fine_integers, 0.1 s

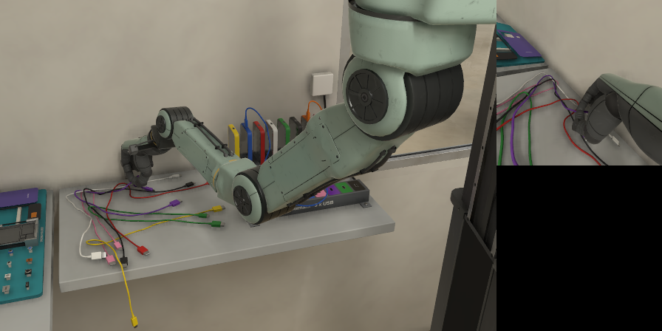R 553 -617 880, 18 -3 -98, 59 -80 13, 0, tips 23 49 128, 25 61 130, 8 54 76, -13 52 67. Camera 285 672 1612, -2 -88 -47, -100 2 -1
55274,-61700,87958,28949,9626,2439,0,2284,4863,12827,2536,6140,13007,830,5385,7564,-1338,5177,6711

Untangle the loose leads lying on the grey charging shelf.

55358,-61361,88833,29289,9018,2324,13,2741,7688,10660,3213,3535,10724,830,5425,7624,-1336,5185,6700
